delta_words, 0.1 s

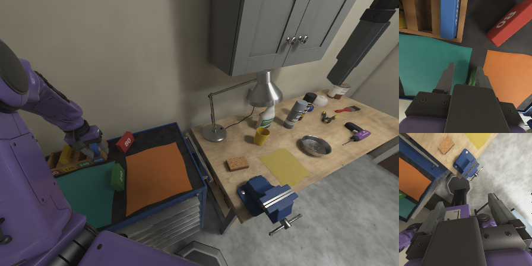R 262 80 193, 0 100 0, 97 0 -26, 94. L -426 454 339, 0 100 0, 92 0 38, 46. Base. Head 15 45. Camera 1524, 0 71 71, 100 0 0

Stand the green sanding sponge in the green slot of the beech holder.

R left 1 tipaway 0 L right 52 down 10 near 48 cw 1 B500500500 E499500
